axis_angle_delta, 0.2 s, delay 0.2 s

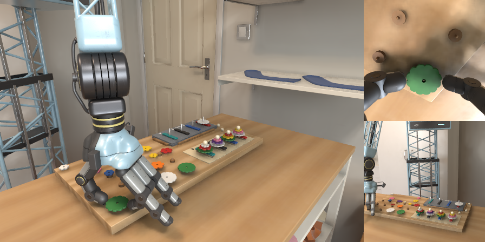R 628 -380 33, 0 0 -100, 100 4 0, 48, tips 0 -37 159, 30 122 159, 0 35 162, -30 122 159. Camera 895 -757 373, -28 90 -32, 95 30 -1

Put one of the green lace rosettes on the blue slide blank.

position: 0.0 0.0 0.0; gripper: 4.1; thumb: 0.0 0.4 -0.1; index: 0.0 0.2 -0.2; middle: 0.0 -0.3 -0.1; ring: 0.0 0.3 -0.2
